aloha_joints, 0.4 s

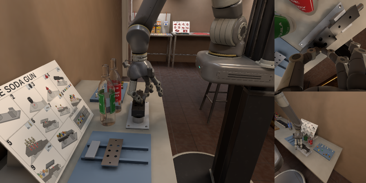R joints -46 27 -24 131 9 34 128, 403 143 109, -5 -7 -100, -61 -79 9, 2, tips 0 -13 175, 30 95 177, 0 12 177, -30 95 176. Torso joints 761. Base. Camera 298 879 451, 15 -91 -39, -98 -17 2
[-0.809, 0.480, -0.418, 2.292, 0.151, 0.586, 2.235, 0.01, 0.000, -0.013, 0.175, 0.030, 0.095, 0.177, 0.000, 0.012, 0.177, -0.030, 0.095, 0.176, 0.761, 0.000, 0.000, 0.000]

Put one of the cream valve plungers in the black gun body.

[-0.826, 0.454, -0.437, 2.293, 0.125, 0.615, 2.241, 0.08, 0.000, -0.019, 0.175, 0.030, 0.094, 0.177, 0.000, 0.017, 0.178, -0.030, 0.095, 0.176, 0.761, 0.000, 0.000, 0.001]
